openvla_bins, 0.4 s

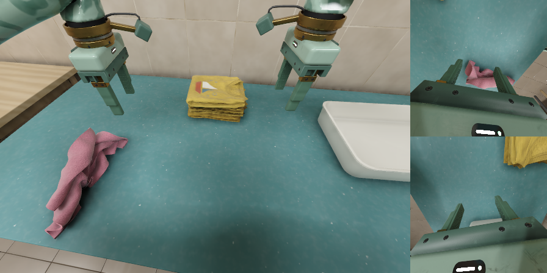R 186 -98 371, -1 65 76, 0 -76 65, 71. L -191 -89 375, 1 65 76, 0 76 -65, 71. Base. Head 0 49. Camera 419, 0 -66 -75

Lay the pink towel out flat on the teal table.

128 128 128 128 128 128 165 128 128 128 128 128 128 165 110 179 123 128 128
